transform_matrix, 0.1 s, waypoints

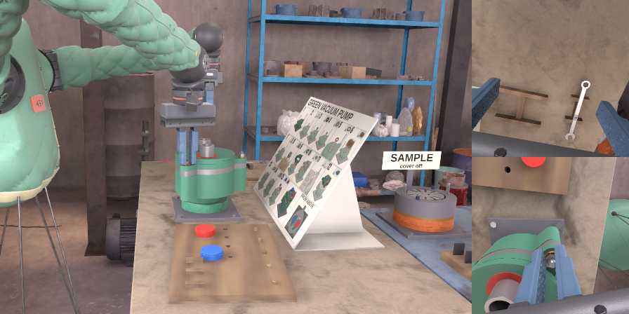R 529 -270 147, 0 0 -100, -95 -30 -1, 12. L 593 120 207, 0 0 -100, -6 100 0, 110. Camera 508 -1324 389, 12 97 -22, 99 -11 3
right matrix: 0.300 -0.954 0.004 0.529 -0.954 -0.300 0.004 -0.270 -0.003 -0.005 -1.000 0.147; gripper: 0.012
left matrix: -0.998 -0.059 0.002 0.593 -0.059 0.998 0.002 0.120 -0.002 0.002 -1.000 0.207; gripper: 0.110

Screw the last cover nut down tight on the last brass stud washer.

right matrix: -0.202 -0.979 0.005 0.525 -0.979 0.202 0.003 -0.270 -0.004 -0.004 -1.000 0.146; gripper: 0.000
left matrix: -0.998 -0.061 -0.003 0.593 -0.061 0.998 -0.002 0.120 0.004 -0.001 -1.000 0.207
